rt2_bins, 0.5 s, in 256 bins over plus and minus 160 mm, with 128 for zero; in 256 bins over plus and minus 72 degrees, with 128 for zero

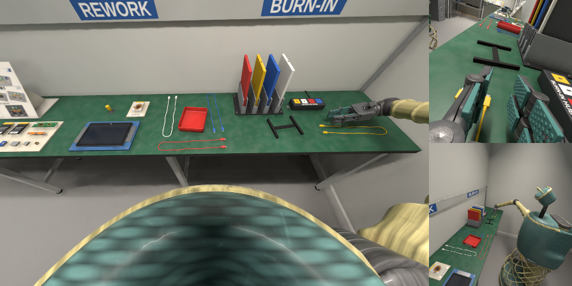R 676 -649 65, 3 96 -29, 100 -3 0, 32. Base. Camera 124 -22 609, 58 1 -81, 0 -100 -2

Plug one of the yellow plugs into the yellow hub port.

0 128 132 126 128 128 128 181 128 128 128
